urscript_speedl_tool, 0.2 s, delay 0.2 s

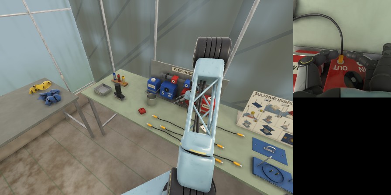R 374 784 787, 3 100 5, -87 0 49, 19, tips 0 -22 157, 30 121 160, 0 21 160, -30 123 159. Base. Head -23 41. Camera 1704, 0 65 76, 100 0 0

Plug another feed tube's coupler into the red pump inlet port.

speedl(in_tool([0.009, -0.001, -0.019, 0.00, 0.00, 0.00]), a=5)
rq_move(223)
set_thumb([0.000, 0.000, 0.000])
set_index([0.000, 0.000, 0.000])
set_middle([0.000, 0.000, 0.000])
set_ring([0.000, 0.000, 0.000])
set_base([0.000, 0.000, 0.00])
set_head([0.00, 0.00])
